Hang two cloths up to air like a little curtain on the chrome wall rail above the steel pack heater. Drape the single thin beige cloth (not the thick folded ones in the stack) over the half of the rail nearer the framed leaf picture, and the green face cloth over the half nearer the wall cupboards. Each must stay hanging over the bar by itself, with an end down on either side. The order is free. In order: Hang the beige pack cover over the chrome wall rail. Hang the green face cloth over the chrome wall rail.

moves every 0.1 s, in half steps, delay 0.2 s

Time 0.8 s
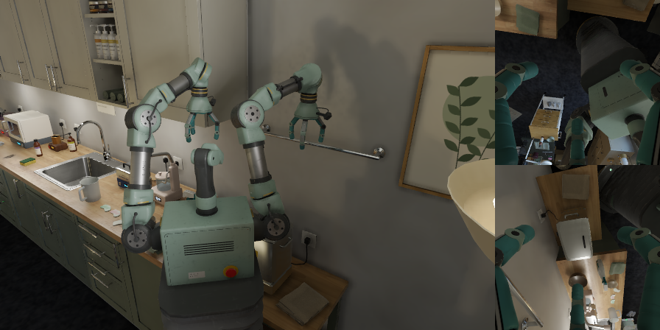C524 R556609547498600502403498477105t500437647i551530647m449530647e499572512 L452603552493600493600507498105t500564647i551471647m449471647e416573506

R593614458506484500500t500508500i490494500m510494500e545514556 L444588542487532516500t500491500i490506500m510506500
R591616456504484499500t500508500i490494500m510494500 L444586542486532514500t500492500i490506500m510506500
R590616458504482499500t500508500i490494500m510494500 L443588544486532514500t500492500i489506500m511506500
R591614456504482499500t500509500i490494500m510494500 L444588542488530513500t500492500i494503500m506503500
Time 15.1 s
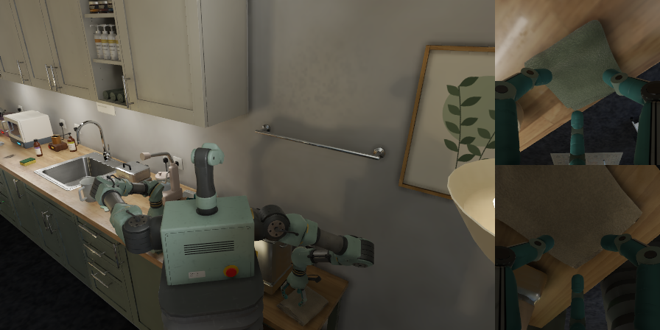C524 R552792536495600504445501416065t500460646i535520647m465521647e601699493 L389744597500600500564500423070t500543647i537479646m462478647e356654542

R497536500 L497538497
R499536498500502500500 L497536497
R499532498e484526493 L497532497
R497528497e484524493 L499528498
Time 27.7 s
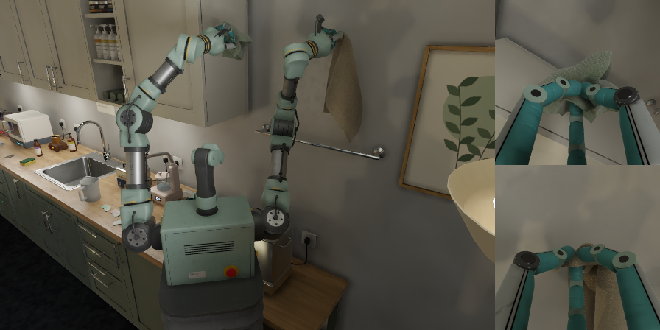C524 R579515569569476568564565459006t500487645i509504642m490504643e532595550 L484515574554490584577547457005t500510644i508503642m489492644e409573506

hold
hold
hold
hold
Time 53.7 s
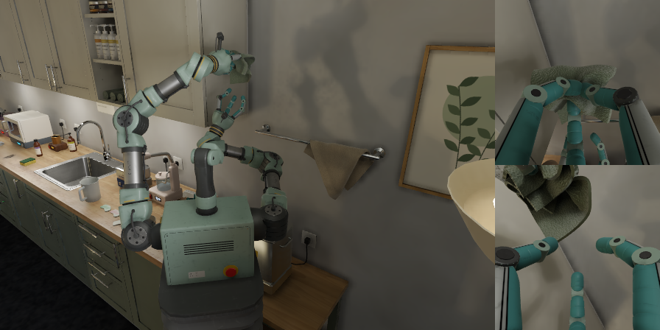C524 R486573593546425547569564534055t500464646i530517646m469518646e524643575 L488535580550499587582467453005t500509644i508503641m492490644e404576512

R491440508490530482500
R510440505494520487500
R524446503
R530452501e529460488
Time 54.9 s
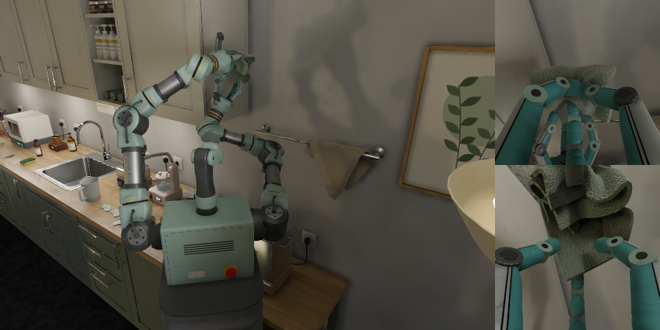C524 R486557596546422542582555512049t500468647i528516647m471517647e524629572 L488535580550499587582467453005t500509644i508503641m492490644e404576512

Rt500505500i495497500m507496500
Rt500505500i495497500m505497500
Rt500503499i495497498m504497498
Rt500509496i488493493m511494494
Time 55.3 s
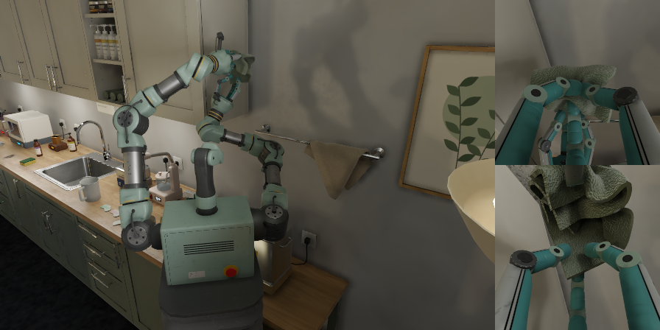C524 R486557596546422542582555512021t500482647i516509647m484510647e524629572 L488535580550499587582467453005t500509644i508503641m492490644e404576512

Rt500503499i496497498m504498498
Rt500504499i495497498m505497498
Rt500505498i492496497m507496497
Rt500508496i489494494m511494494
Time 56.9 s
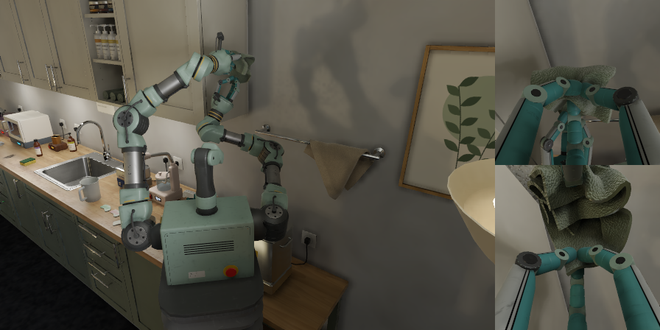C524 R487557595546422542582556512002t500490644i507504644m492504644e524630572 L488536580550499587582467453005t500509644i508503641m492490644e404576512

R506546430499476535500 L503540503474500519500
R509550424498474538500 L504544505471500522500i478506485
R510552423498472541500 L505548506470500523500t500494495i489500493m512512490
R513554423499472543500 L505548506471500522500t500516502i511487503m489499500
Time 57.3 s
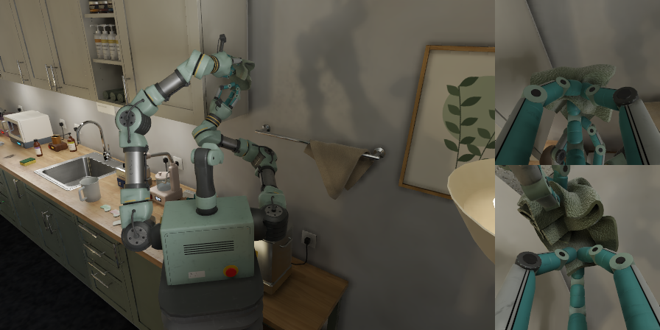C524 R487564587553431549570568521002t500490644i507504644m492505644e517637574 L488541581549513586585469456005t500509644i508503641m492490644e406576512

R513552426498474541500 L505544503474500519500t500527503i526478506m473490502
R511548430498476538500e397554480 L504536502477500517500t500533503i530476506m471488502
R509538443498482531500e414540479 L503528500483500514500t500522501i523483503m478489501
R506528455499486524500 L502518499488500510500t500509500i510492500m491495500
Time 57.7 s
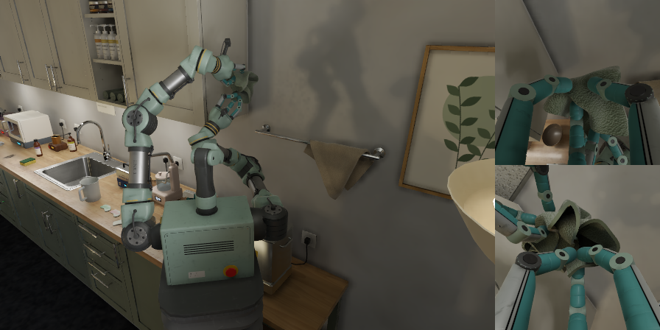C524 R489573576558443558551581529002t500490644i507503644m492505644e501648574 L489549583547531583588472461039t500529646i523489646m476485646e412576512

L503510497492500506500i503498500m498499500
hold
R502502493
L499498496i499500500
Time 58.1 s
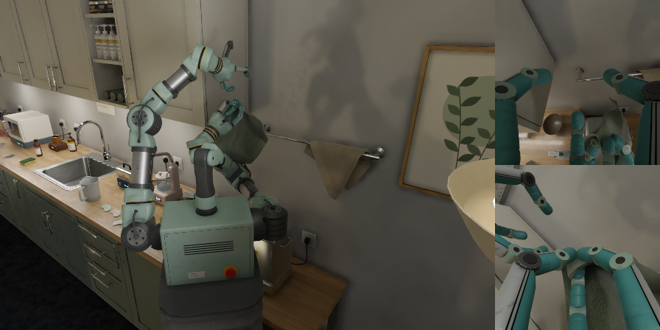C524 R490577570560450563539587532002t500490644i507503644m492505644e489654570 L489553583545538581589475462072t500543647i538478647m462478646e416576512

R502498496 L489488491503500497500
L474474482506500495500
L455456472509500492500
R502494496 L439442462512500490500
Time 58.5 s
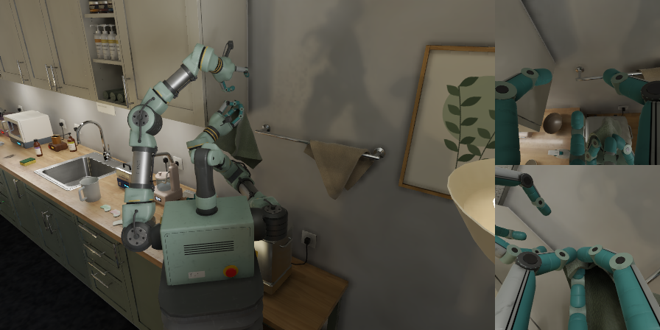C524 R490578570560451563537587532002t500490644i507503644m492505644e488654570 L489553583545539580589475463071t500543647i537478647m463478646e416576512

R514486504498500501500 L427436454515500490500
R531474515495498504500 L420436450515500490500
R556460529494498508500 L414442445515500490500
R573448540492496509500e550460513 L413448440514500488500
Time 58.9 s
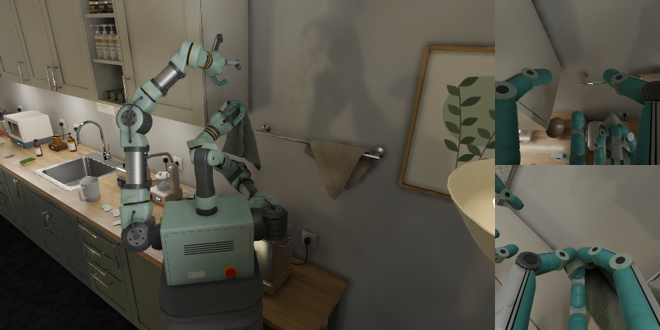C524 R491577570560451563537587531002t500490644i507503644m492505644e488654570 L480544578546531583588473461071t500543647i537478647m463478646e408574509

R589438545491496511500 L411452439514500488500
R595434550491496511500e560450509 L411456439514500488500
R598432550491496511500e567448508 L417458442513500491500
R599430552489496512500 L423462447512500492500
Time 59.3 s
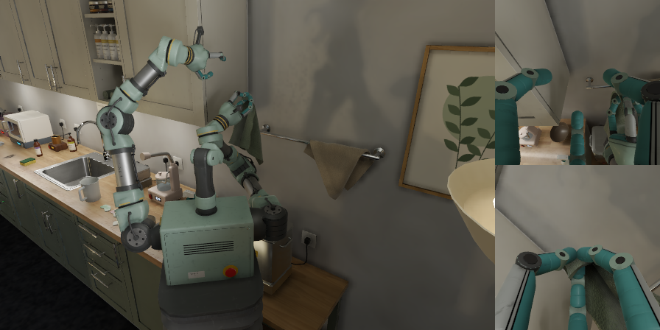C524 R502570577561457566533590528002t500491644i507503644m492505644e494648572 L466536570548522585586470459071t500543647i537478647m463478646e395574504

R599430552489494512500 L438468455510500494500
R601430551489494512500 L455476465
R601430551491494511500 L472484476505500496500
R601432551491496511500
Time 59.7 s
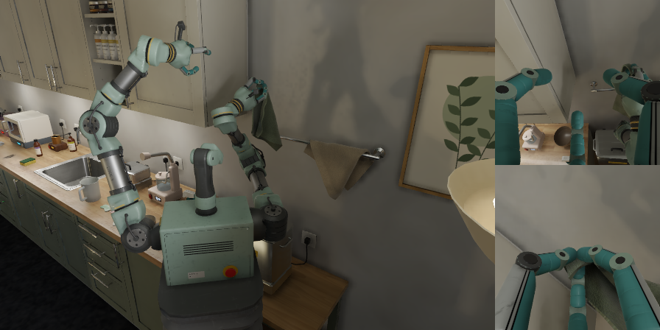C524 R516560585562465570526594523002t500491644i507503644m492505644e504639573 L455530562549514586585469457071t500543647i537478647m463478646e384575498

R597434549491496511500
R589440545491496511500e583442480 L502498496
R574450537494496508500e565454481
R556460526494496505500
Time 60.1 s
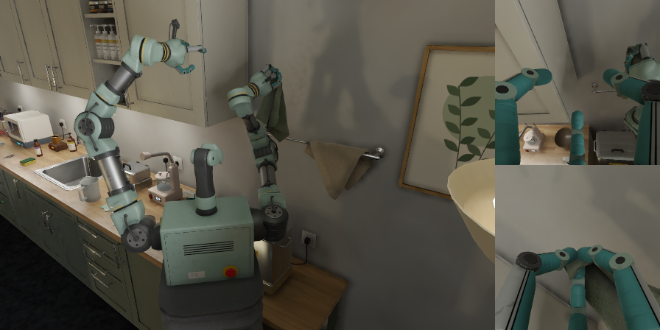C524 R531550594563473573521596518002t500491644i507503644m492505644e518628571 L452529560549513586584469457071t500543647i537478647m463478646e381576497

R533474514
R515484505498498501500
R504492499
hold
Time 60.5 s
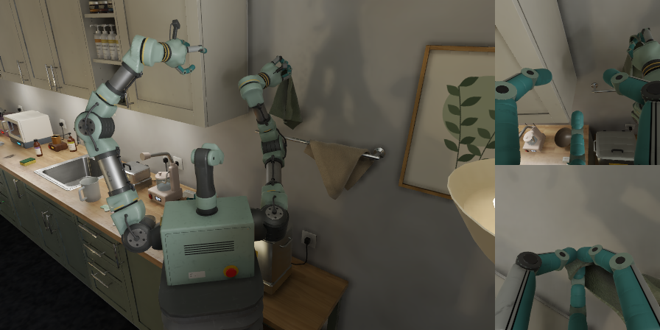C524 R540544599562477575517597515002t500491644i507503644m492505644e526622569 L452529560549513586585469457071t500543647i537478647m463478646e381576497

hold
hold
hold
hold
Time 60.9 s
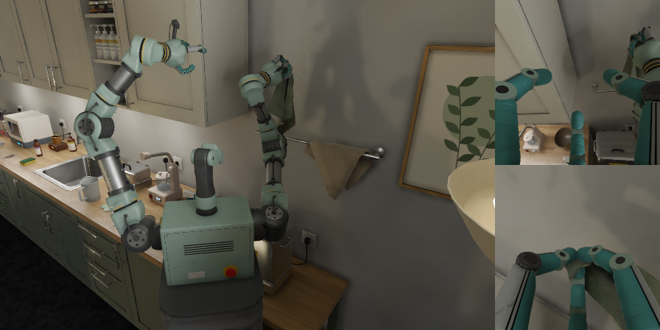C524 R540544599562477575517597516002t500491644i507503644m492505644e527621568 L452529560549513586584469457071t500543647i537478647m463478646e381576497

L502498496
R502498496 L503498497
hold
hold
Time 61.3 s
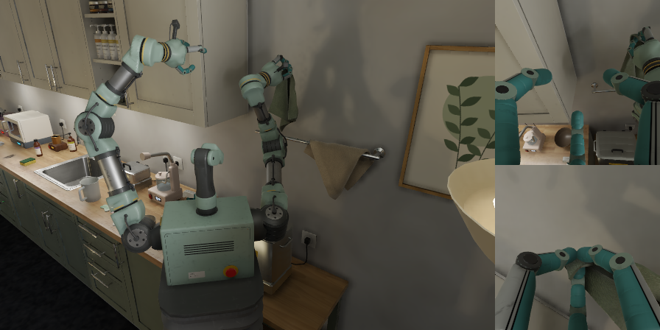C524 R540544599562477575517597516002t500491644i507503644m492505644e527621568 L452529560549513586585469457071t500543647i537478647m463478646e381576497

hold
hold
hold
hold
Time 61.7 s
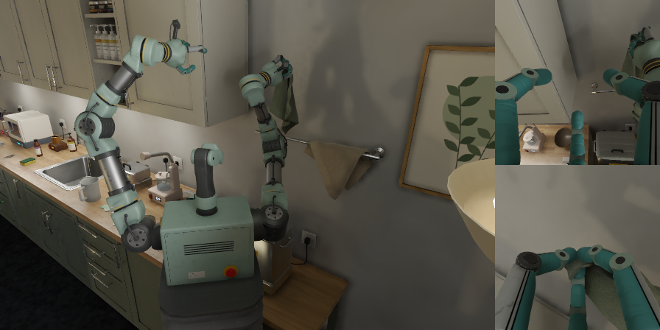C524 R540544599562477575517597516002t500491644i507503644m492505644e527621568 L453529560549513586585469457071t500543647i537478647m463478646e381576497

hold
hold
hold
hold
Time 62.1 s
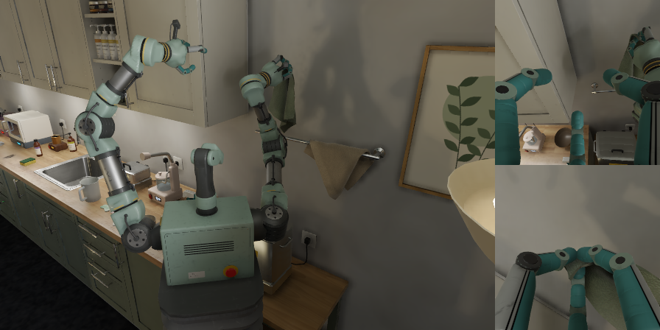C524 R540544599562477575517597516002t500491644i507503644m492505644e527621568 L453529560549513586585469457071t500543647i537478647m463478646e381576497

hold
hold
hold
hold
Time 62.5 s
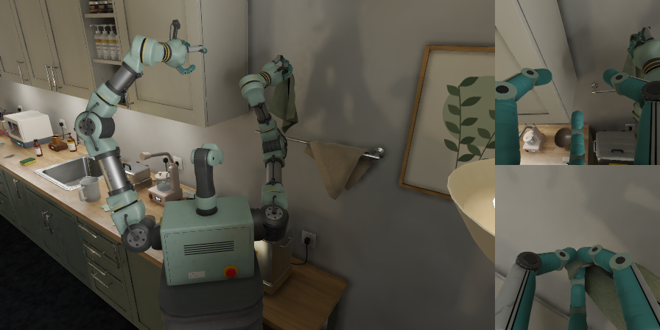C524 R540544599562477575517597516002t500491644i507503644m492505644e527621568 L453529560549513586585469457071t500543647i537478647m463478646e381576497

hold
hold
hold
hold
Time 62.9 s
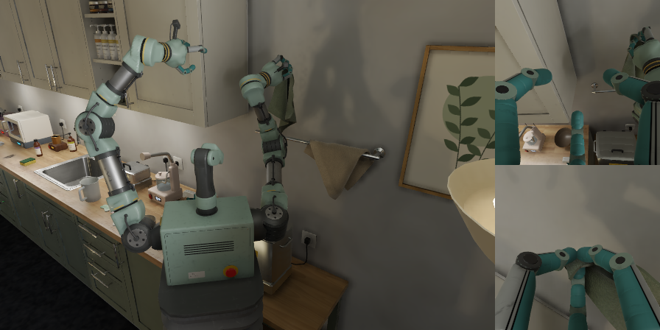C524 R540544599562477575517597516002t500491644i507503644m492505644e527621568 L453529560549513586585469457071t500543647i537478647m463478646e381576497

hold
hold
hold
hold
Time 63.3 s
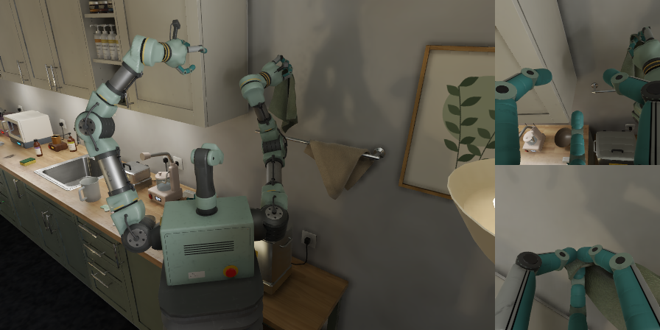C524 R540544599562477575517597516002t500491644i507503644m492505644e527621568 L453529560549513586585469457071t500543647i537478647m463478646e381576497

hold
hold
hold
hold
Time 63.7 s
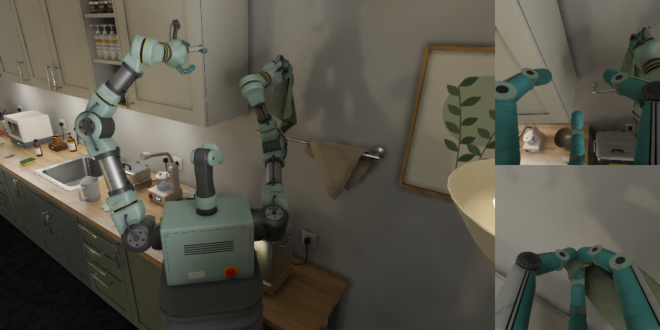C524 R540544599562477575517597516002t500491644i507503644m492505644e527621568 L453529560549513586585469457071t500543647i537478647m463478646e381576497

hold
hold
hold
hold
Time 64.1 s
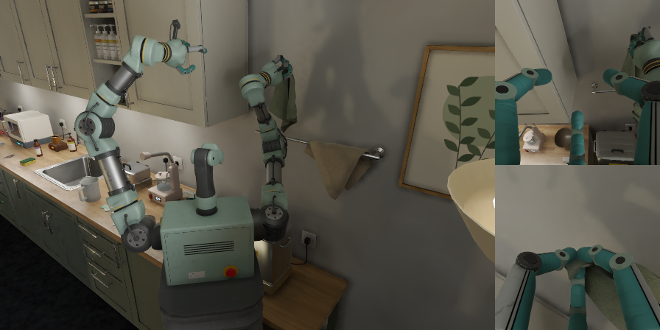C524 R540544599562477575517597516002t500491644i507503644m492505644e527621568 L453529560549513586585469457071t500543647i537478647m463478646e381576497

hold
hold
hold
hold
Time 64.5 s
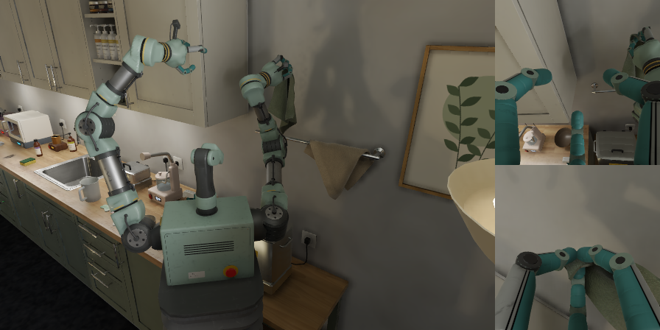C524 R540544599562477575517597516002t500491644i507503644m492505644e527621568 L453529560549513586585469457071t500543647i537478647m463478646e381576497

hold
hold
hold
hold
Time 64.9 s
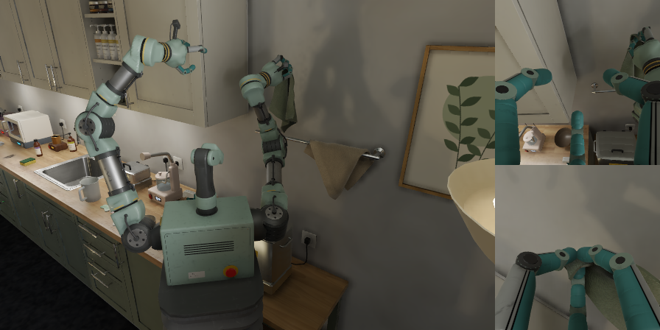C524 R540544599562477575517597516002t500491644i507503644m492505644e527621568 L453529560549513586585469457071t500543647i537478647m463478646e381576497

hold
hold
hold
hold
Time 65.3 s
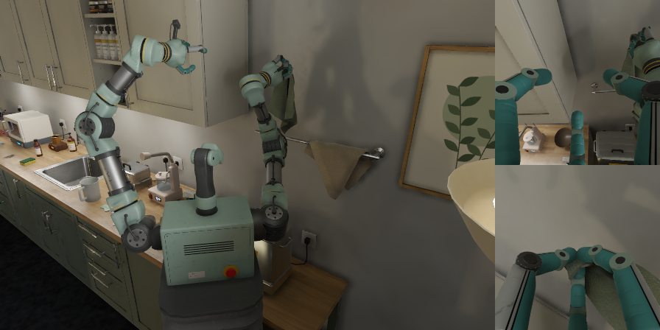C524 R540544599562477575517597516002t500491644i507503644m492505644e527621568 L453529560549513586585469457071t500543647i537478647m463478646e381576497

hold
hold
hold
hold
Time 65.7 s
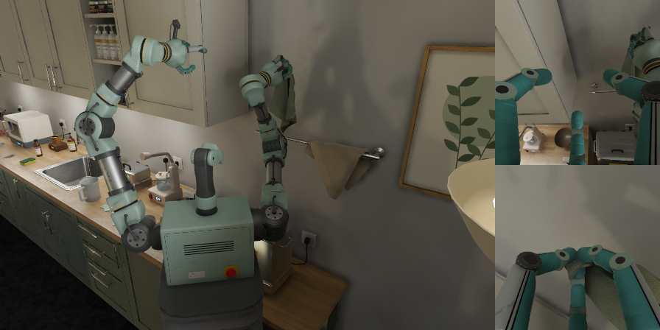C524 R540544599562477575517597516002t500491644i507503644m492505644e527621568 L453529560549513586585469457071t500543647i537478647m463478646e381576497

hold
hold
hold
hold
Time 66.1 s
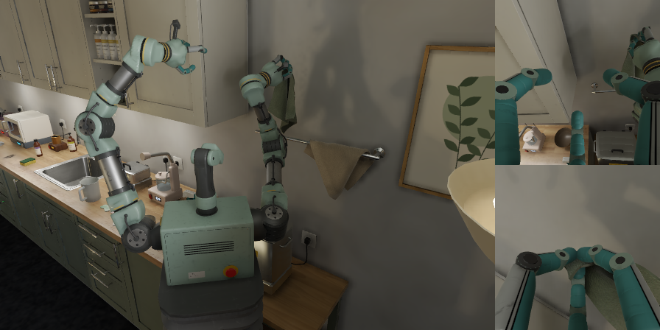C524 R540544599562477575517597516002t500491644i507503644m492505644e527621568 L453529560549513586585469457071t500543647i537478647m463478646e381576497

R499496498
R495490512500492503500
R489480530500484506500
R483470554499474508500
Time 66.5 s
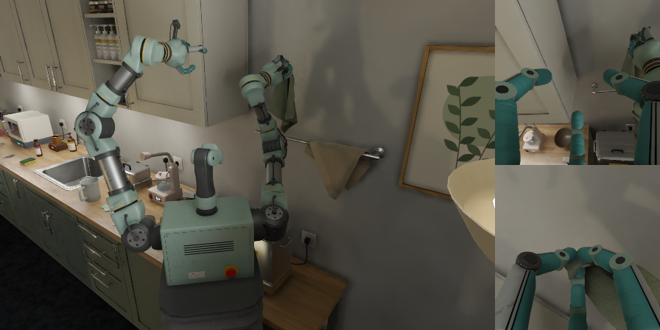C524 R540544599562477575517597516002t500491644i507503644m492505644e527621568 L453529560549513586585469457071t500543647i537478647m463478646e381576497

R478462573501466510500
R483462588501464510500
R494466595502464512500
R509476594501470510500
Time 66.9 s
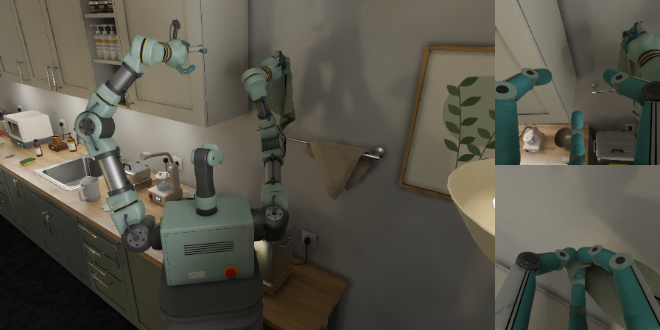C524 R538540608553480582511598517002t500491644i507503644m492505644e525618567 L453529560549513586585469457071t500543647i537478647m463478646e381576497

R524484593501476507500
R537492587501482504500
R548496578501486504500
R560502552501488504500e533504498
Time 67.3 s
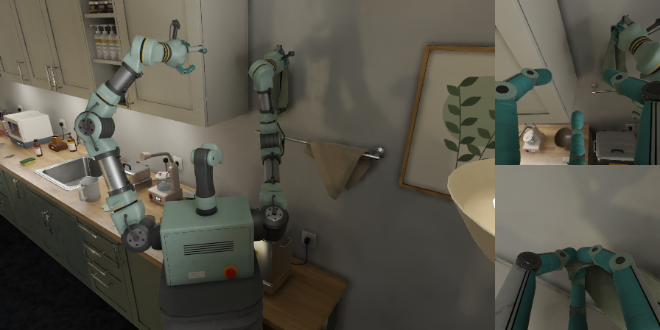C524 R538536623541483590503598518002t500491644i507503644m492506644e523616566 L452529561549513586585469457071t500543647i537478647m463478646e381576497

R568504521503488503500
R567506493501490502500
R560506478501492502500
R540504476
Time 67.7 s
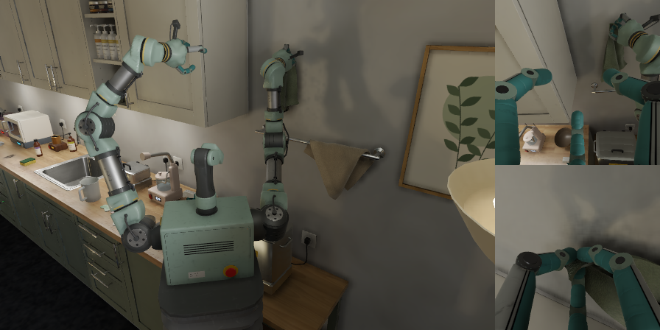C524 R547537632535483592500598518002t500491644i507503644m492506644e527615565 L452529561549513586585469457071t500543647i537478647m463478646e381576497

hold
hold
hold
hold
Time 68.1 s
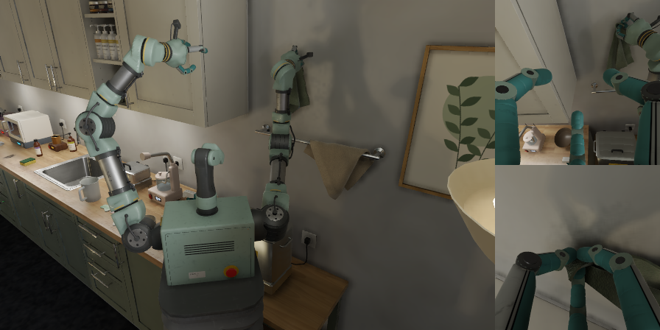C524 R553538629533483593499598518002t500491644i507503644m492506644e533617566 L453529560549513586585469457071t500543647i537478647m463478646e381576497

hold
hold
hold
hold
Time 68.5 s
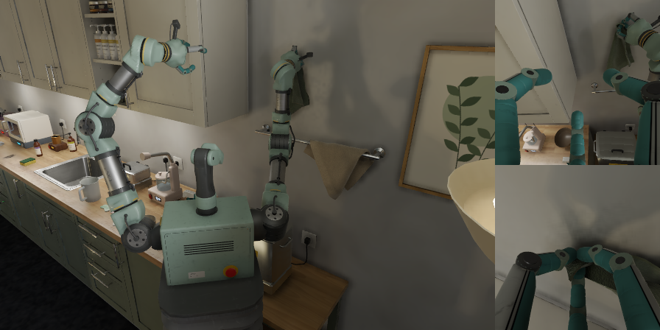C524 R553538629533483593499598518002t500491644i507503644m492506644e533617566 L452529561549513586585469457071t500543647i537478647m463478646e381576497

hold
hold
hold
hold
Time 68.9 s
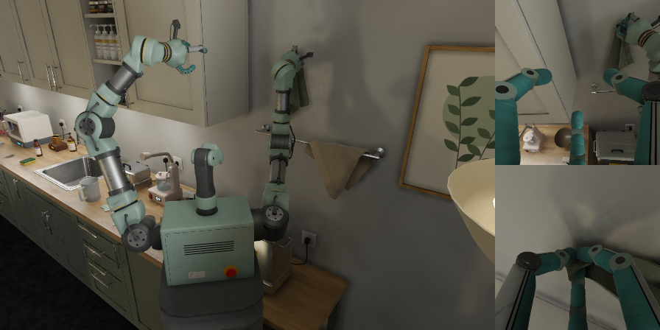C524 R553538629533483593499598518002t500491644i507503644m492506644e533617566 L453529560549513586585469457071t500543647i537478647m463478646e381576497

hold
hold
hold
hold
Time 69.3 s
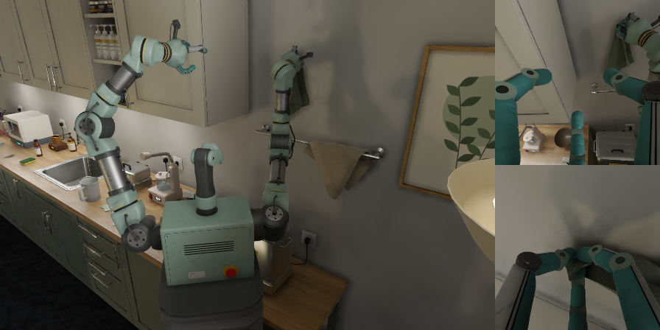C524 R553538629533483593499598518002t500491644i507503644m492506644e533617566 L453529560549513586585469457071t500543647i537478647m463478646e381576497

hold
hold
hold
hold
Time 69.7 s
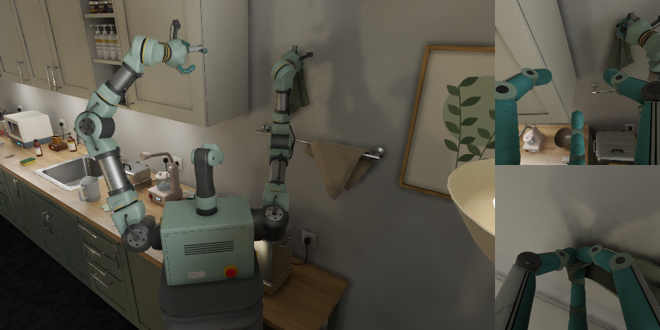C524 R553538629533483593499598518002t500491644i507503644m492506644e533617566 L453529560549513586585469457071t500543647i537478647m463478646e381576497

hold
hold
hold
hold
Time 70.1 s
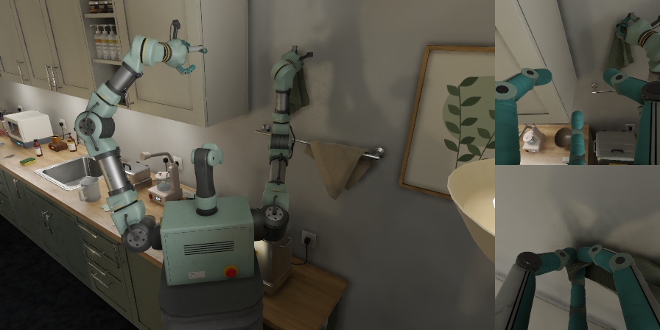C524 R553538629533483593499598518002t500491644i507503644m492506644e533617566 L453529560549513586585469457071t500543647i537478647m463478646e381576497

hold
hold
hold
hold
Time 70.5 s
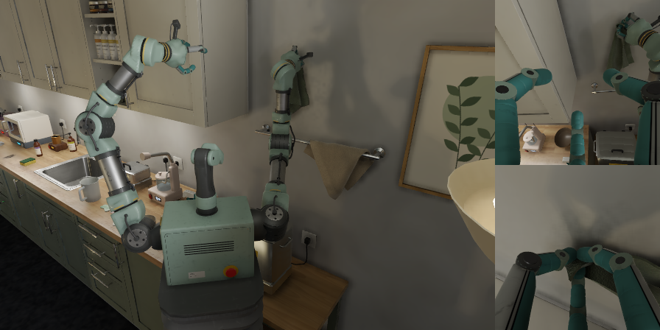C524 R553538629533483593499598518002t500491644i507503644m492506644e533617566 L453529560549513586585469457071t500543647i537478647m463478646e381576497

hold
hold
hold
hold
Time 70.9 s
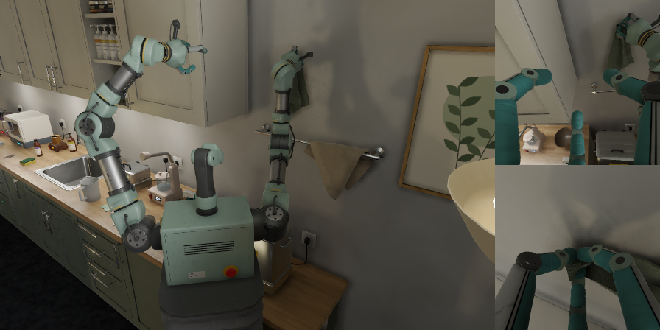C524 R553538629533483593499598518002t500491644i507503644m492506644e533617566 L453529560549513586585469457071t500543647i537478647m463478646e381576497

hold
hold
hold
hold
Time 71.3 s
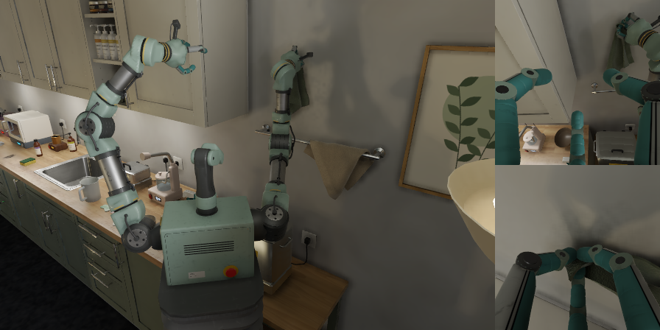C524 R553538629533483593499598518002t500491644i507503644m492506644e533617566 L453529560549513586585469457071t500543647i537478647m463478646e381576497

hold
hold
hold
hold
hold
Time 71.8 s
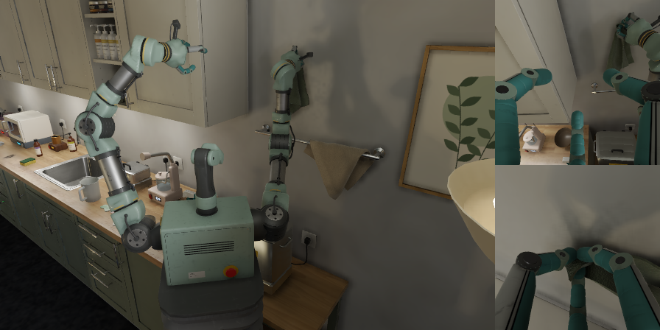C524 R553538629533483593499598518002t500491644i507503644m492506644e533617566 L453529560549513586585469457071t500543647i537478647m463478646e381576497

hold
hold
hold
hold
R497498497497506497500
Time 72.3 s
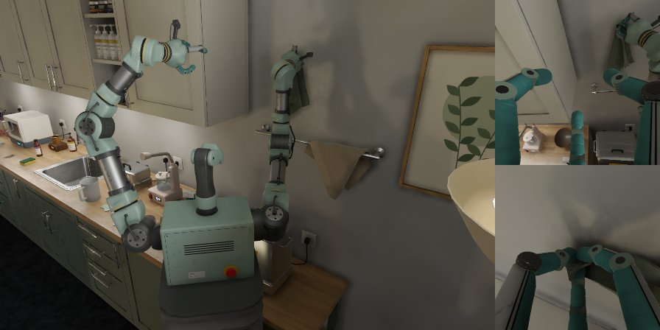C524 R553538629533483593499598518002t500491644i507503644m492506644e533617566 L453529560549513586585469457071t500543647i537478647m463478646e381576497

R494498500495514494500
R490500503491526492500
R487500506488536489500
R485502507486544486500
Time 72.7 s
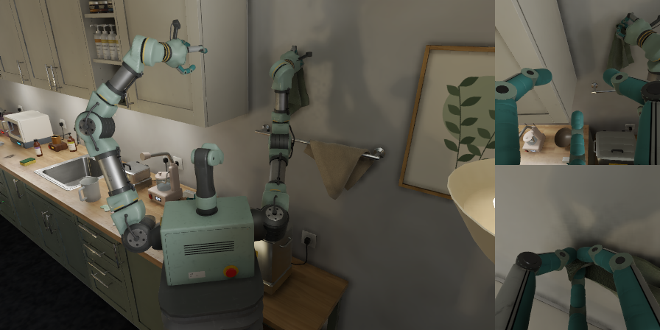C524 R553538629536484592501599517002t500491644i507503644m492505644e532617566 L453529560549513586585469457071t500543647i537478647m463478646e381576497

R484502509483548483500
R485504510483546483500
R489502509486542486500
R492502506488532489500
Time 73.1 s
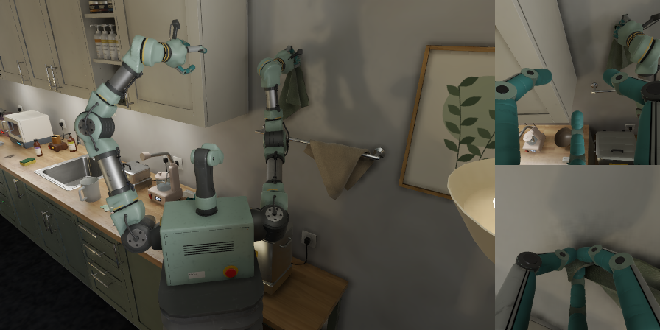C524 R552539630551487585509599509002t500491644i507503644m492505644e528614565 L453529560549513586585469457071t500543647i537478647m463478646e381576497

R497500503492524491500
R500500500
hold
hold
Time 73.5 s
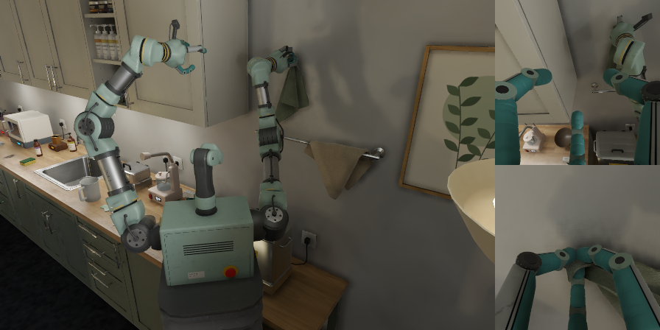C524 R550539632567489573518598499001t500491644i507503644m492505644e522610563 L452529560549513586584469457071t500543647i537478647m463478646e381576497

R504500499500502500500
hold
hold
hold
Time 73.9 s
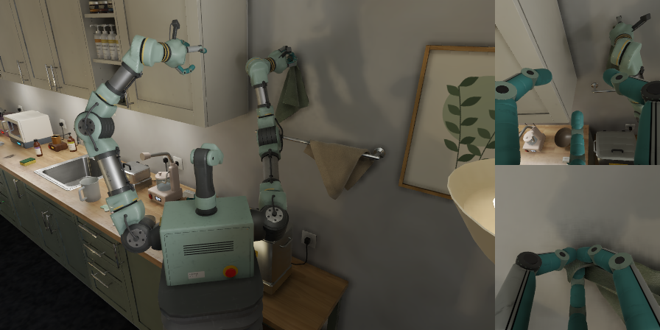C524 R550539632568489572518598498001t500491644i507502644m492505644e522610563 L452529560549513586584469457071t500543647i537478647m463478646e381576497

hold
L503498497
hold
hold
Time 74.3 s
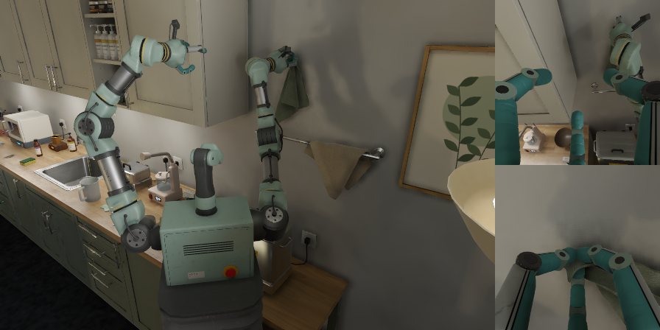C524 R550539632569489572518598498001t500491644i507502644m492505644e521610563 L452529560549513586584469457071t500543647i537478647m463478646e381576497

hold
hold
hold
hold
